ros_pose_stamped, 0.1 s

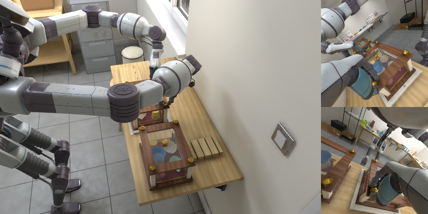R 755 -114 165, 0 0 -100, -97 24 0, 13, tips 22 41 152, 34 75 155, 9 75 154. L 748 117 167, 1 0 -100, 24 97 0, 14, tips 22 -40 153, 33 -74 154, 9 -76 154. Base. Camera 474 -1040 1067, 19 69 -70, 97 -25 1
right_pose: {position: {x: 0.7554, y: -0.1144, z: 0.1654}, orientation: {x: -0.617, y: 0.787, z: -0.002, w: 0.000}}
right_gripper: {position: 0.0133}
right_thumb: {thumb_x: 0.0217, thumb_y: 0.0414, thumb_z: 0.1523}
right_index: {index_x: 0.0340, index_y: 0.0752, index_z: 0.1547}
right_middle: {middle_x: 0.0089, middle_y: 0.0750, middle_z: 0.1538}
left_pose: {position: {x: 0.7483, y: 0.1172, z: 0.1669}, orientation: {x: 0.122, y: 0.992, z: -0.001, w: 0.003}}
left_gripper: {position: 0.0144}
left_thumb: {thumb_x: 0.0222, thumb_y: -0.0404, thumb_z: 0.1527}
left_index: {index_x: 0.0332, index_y: -0.0742, index_z: 0.1536}
left_middle: {middle_x: 0.0086, middle_y: -0.0762, middle_z: 0.1542}
base: {forward: 0.0000, left: 0.0000, turn_left: 0.000}

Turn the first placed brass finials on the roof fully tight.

right_pose: {position: {x: 0.7553, y: -0.1149, z: 0.1664}, orientation: {x: -0.571, y: 0.821, z: 0.000, w: 0.004}}
right_gripper: {position: 0.0000}
right_thumb: {thumb_x: 0.0244, thumb_y: 0.0641, thumb_z: 0.1441}
right_index: {index_x: 0.0312, index_y: 0.0612, index_z: 0.1499}
right_middle: {middle_x: 0.0082, middle_y: 0.0642, middle_z: 0.1488}
left_pose: {position: {x: 0.7476, y: 0.1157, z: 0.1671}, orientation: {x: 0.176, y: 0.984, z: -0.001, w: 0.003}}
left_gripper: {position: 0.0000}
left_thumb: {thumb_x: 0.0227, thumb_y: -0.0565, thumb_z: 0.1472}
left_index: {index_x: 0.0322, index_y: -0.0687, index_z: 0.1516}
left_middle: {middle_x: 0.0085, middle_y: -0.0671, middle_z: 0.1502}
base: {forward: 0.0000, left: -0.0001, turn_left: 0.000}
